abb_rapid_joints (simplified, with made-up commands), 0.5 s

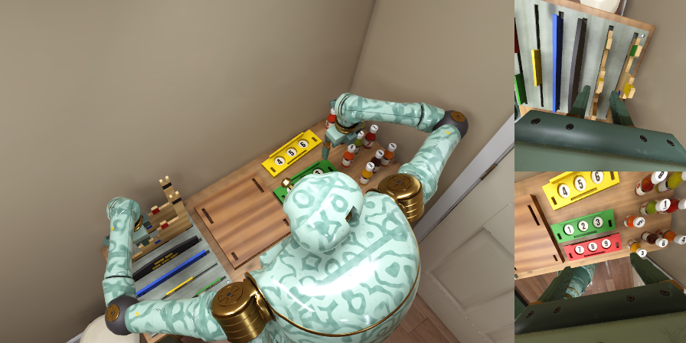R joints 67 77 -60 130 126 -117 92, 348 -330 1031, 0 1 -100, -1 -100 -1, 104. L joints 56 51 -56 88 102 -109 -26, 495 353 905, 0 0 -100, 100 0 0, 36. Torso joints 368. Base. Camera -114 298 2168, 41 -27 -87, -56 -83 -1
T_ROB_R: MoveAbsJ [66.7,76.5,-59.9,130.2,125.9,-117.1,91.6], v10, fine, tool0;
T_ROB_R: g_MoveTo 104.0;
T_ROB_L: MoveAbsJ [56.1,51.5,-56.1,87.9,102.0,-109.3,-25.9], v10, fine, tool0;
T_ROB_L: g_MoveTo 36.0;
Set_torso [367.8];
Set_base [0.0,0.0,0.0];

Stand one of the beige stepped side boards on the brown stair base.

T_ROB_L: MoveAbsJ [50.7,47.7,-56.1,81.5,92.9,-100.4,-32.2], v150, fine, tool0;
Set_base [-0.1,-0.1,0.0];
